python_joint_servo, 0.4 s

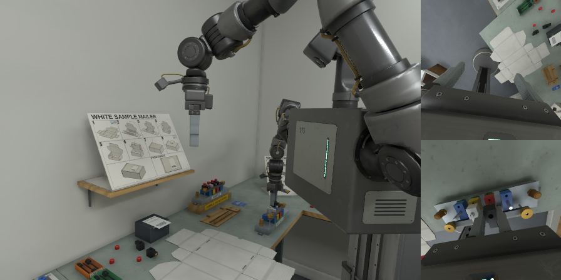R joints 46 116 -126 111 -11 -2 -65, -3 -640 105, 0 1 -100, -64 -77 -1, 24. L joints 155 -6 -135 96 -27 59 -160, 457 9 531, 0 0 -100, 0 -100 0, 110. Torso joints 848. Camera 467 640 605, -8 -99 -12, -100 8 3
right.servo_j([0.795, 2.020, -2.207, 1.930, -0.200, -0.033, -1.130])
right.gripper.move(0.024)
left.servo_j([2.697, -0.108, -2.354, 1.677, -0.470, 1.022, -2.786])
left.gripper.move(0.110)
torso.move(0.848)

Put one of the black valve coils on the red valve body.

right.servo_j([0.807, 1.991, -2.237, 1.914, -0.184, -0.047, -1.122])
right.gripper.move(0.018)
left.servo_j([2.697, -0.107, -2.354, 1.678, -0.470, 1.021, -2.786])
